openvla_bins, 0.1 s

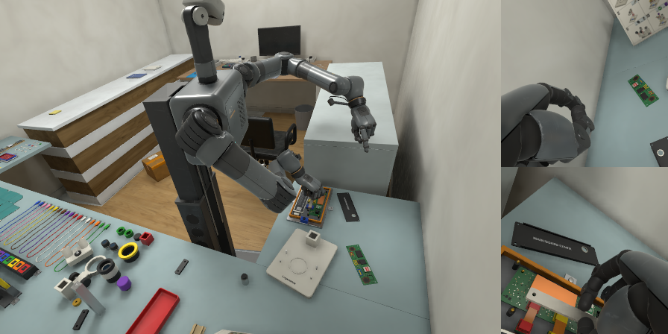R 282 139 1166, 14 81 57, 82 23 -53, 0, tips 17 35 108, 25 57 110, 6 45 64, -13 42 57. L 433 -99 1015, 19 83 52, -18 -50 85, 0, tips 35 -77 94, 30 -110 121, 6 -40 64, -13 -37 59. Base. Camera 877, -12 -81 -58

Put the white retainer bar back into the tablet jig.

128 130 132 128 128 128 0 128 128 128 128 128 128 128 128 128 128 128 128 128 128 128 128 128 128 0 128 128 128 128 128 128 128 128 128 128 128 128 128 128 128
